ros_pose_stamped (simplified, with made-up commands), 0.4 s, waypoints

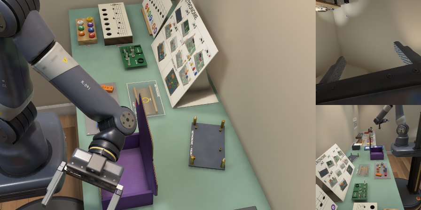R 222 -349 383, -50 -86 -12, 85 -46 -25, 110. Base. Camera 290 -728 1054, 16 68 -71, 98 -21 3
pose: {position: {x: 0.2218, y: -0.3491, z: 0.3832}, orientation: {x: 0.596, y: 0.452, z: -0.611, w: 0.257}}
gripper: {position: 0.1100}
base: {forward: 0.0000, left: 0.0000, turn_left: 0.000}

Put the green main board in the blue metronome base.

pose: {position: {x: 0.2376, y: -0.2901, z: 0.3785}, orientation: {x: 0.692, y: 0.422, z: -0.534, w: 0.239}}
gripper: {position: 0.0584}
base: {forward: -0.0001, left: 0.0000, turn_left: 0.000}
